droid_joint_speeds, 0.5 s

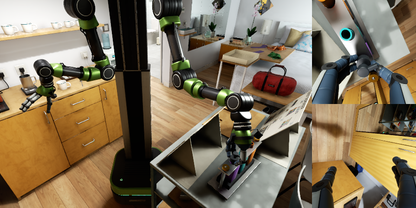R joints 47 -18 132 -12 -112 -21, 302 -482 198, 45 -45 -77, 74 -29 61, 126, tips 0 -75 146, 12 74 147, -12 74 147. L joints 28 24 78 16 -66 155, 616 479 160, -1 0 -100, 100 9 -1, 27, tips 0 23 146, 12 -22 147, -12 -21 147. Torso joints 813. Base. Camera 1130 156 744, -85 1 -53, 1 100 0

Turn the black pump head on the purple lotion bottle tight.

[0.00, 0.00, 0.00, 0.00, 0.00, 0.00, 0.00, 0.000, 0.000, 0.000, 0.000, 0.000, 0.000, 0.000, 0.000, 0.000, 0.11, 0.41, -0.68, 0.64, -1.04, -2.08, 0.94, 0.000, -0.023, -0.009, 0.000, 0.019, -0.008, 0.000, 0.019, -0.009, 0.000, 0.000, 0.000, 0.000]
